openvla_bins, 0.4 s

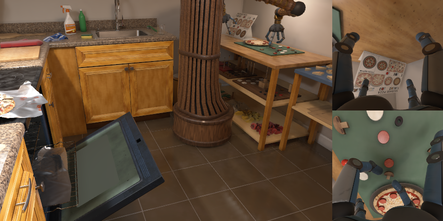R 1046 -658 2534, 0 90 44, -81 -26 53, 42, tips 0 -31 163, 143 0 160, 0 31 163, -142 0 161. L 667 -925 2900, 36 53 77, -91 38 16, 195, tips 0 110 179, 110 0 179, 0 -110 179, -110 0 179. Base. Camera 1353, 0 -90 -43

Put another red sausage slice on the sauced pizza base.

127 144 121 128 120 123 55 128 128 128 128 128 128 128 128 128 128 128 128 128 128 128 128 128 128 255 128 128 128 128 128 128 128 128 128 128 128 128 128 128 128
